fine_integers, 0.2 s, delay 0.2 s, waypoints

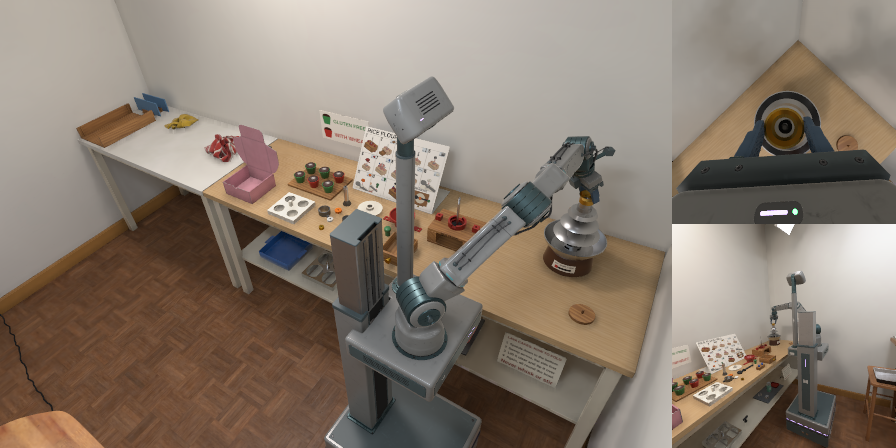R 317 674 1100, 27 35 -90, 78 -62 -1, 55. Base. Camera 445 -749 2069, -51 58 -64, 80 60 -10
31672,67443,109970,-25909,-12452,-5926,5505,0,0,0

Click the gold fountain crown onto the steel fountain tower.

31661,67486,109151,-25879,-12512,-5938,4517,-9,0,-3
